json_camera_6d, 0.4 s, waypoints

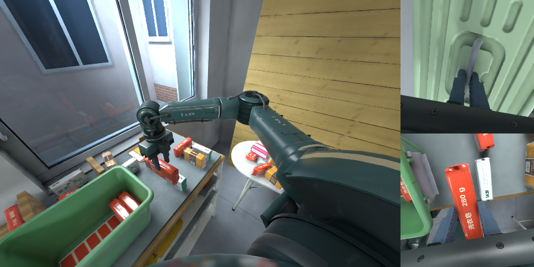R -144 112 508, 1 82 57, 55 -48 68, 36. L -602 311 96, -20 71 68, 79 53 -32, 9. Base. Camera 609, 0 -81 -58
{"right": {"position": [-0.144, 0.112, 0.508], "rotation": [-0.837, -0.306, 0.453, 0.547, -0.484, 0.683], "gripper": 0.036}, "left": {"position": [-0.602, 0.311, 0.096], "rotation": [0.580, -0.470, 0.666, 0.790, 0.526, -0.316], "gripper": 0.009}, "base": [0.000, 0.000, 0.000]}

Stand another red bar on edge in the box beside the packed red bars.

{"right": {"position": [-0.183, 0.071, 0.440], "rotation": [-0.832, -0.310, 0.460, 0.555, -0.490, 0.672], "gripper": 0.000}, "left": {"position": [-0.601, 0.311, 0.095], "rotation": [0.580, -0.470, 0.666, 0.789, 0.527, -0.315], "gripper": 0.000}, "base": [0.000, 0.000, 0.000]}
